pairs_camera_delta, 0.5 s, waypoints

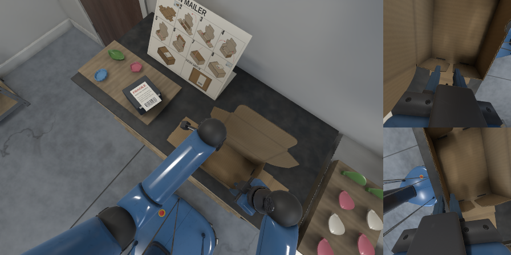R 156 217 607, -23 16 96, 68 -68 27, 16. L 61 60 668, 3 21 98, -62 77 -14, 33. Base. Camera 726, 5 -32 -95

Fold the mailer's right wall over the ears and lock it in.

R: position x=+70 y=+17 z=-12 rotation rx=-7.9 ry=+10.8 rz=+31.6 | L: position x=-1 y=+1 z=+10 rotation rx=-0.7 ry=-0.5 rz=-0.1 grip=+2 | base forward=+0 left=+0 turn_left=+0.1
